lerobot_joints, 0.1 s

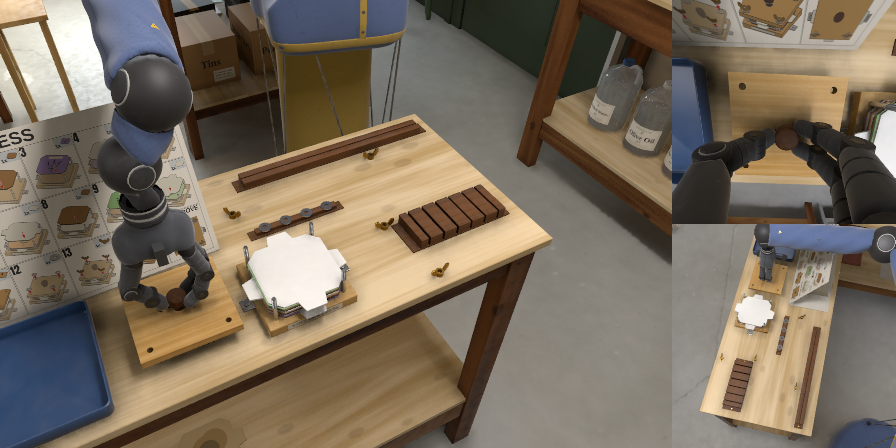R joints 112 29 -133 58 -72 32 12, 985 -446 931, 0 0 -100, -25 97 0, 20, tips 0 -21 176, 15 22 177, -15 21 178. Torso joints 603. Base. Camera 1572 -300 1626, -70 14 -70, 20 98 0
{"j1.pos": 111.6, "j2.pos": 29.3, "j3.pos": -133.1, "j4.pos": 57.7, "j5.pos": -72.2, "j6.pos": 32.2, "j7.pos": 11.8, "grip.pos": 13, "thumb_x.pos": 0.0, "thumb_y.pos": -20.8, "thumb_z.pos": 176.1, "index_x.pos": 15.2, "index_y.pos": 21.8, "index_z.pos": 177.4, "middle_x.pos": -15.2, "middle_y.pos": 20.6, "middle_z.pos": 177.8, "t1.pos": 603.0, "forward.pos": 0.0, "left.pos": 0.0, "turn_left.pos": 0.0}

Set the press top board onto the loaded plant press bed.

{"j1.pos": 114.0, "j2.pos": 28.5, "j3.pos": -132.4, "j4.pos": 58.5, "j5.pos": -74.8, "j6.pos": 33.0, "j7.pos": 11.9, "grip.pos": 3, "thumb_x.pos": 0.0, "thumb_y.pos": 2.2, "thumb_z.pos": 166.1, "index_x.pos": 15.2, "index_y.pos": 4.8, "index_z.pos": 171.5, "middle_x.pos": -15.2, "middle_y.pos": 1.6, "middle_z.pos": 170.8, "t1.pos": 603.2, "forward.pos": 0.0, "left.pos": 0.0, "turn_left.pos": 0.0}
